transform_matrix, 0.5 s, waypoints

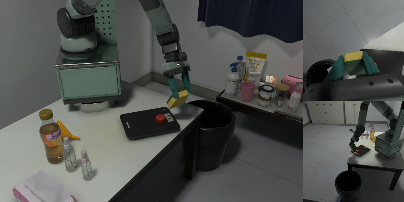R 240 355 570, 43 18 -88, 39 -92 0, 49. Camera 1146 102 1099, -84 13 -52, 15 99 -1
matrix: 0.815 0.386 0.433 0.240 0.342 -0.922 0.180 0.355 0.469 0.001 -0.883 0.570; gripper: 0.049

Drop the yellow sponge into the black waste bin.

matrix: 0.704 0.539 0.462 0.197 0.451 -0.842 0.296 0.474 0.548 0.000 -0.836 0.578; gripper: 0.042
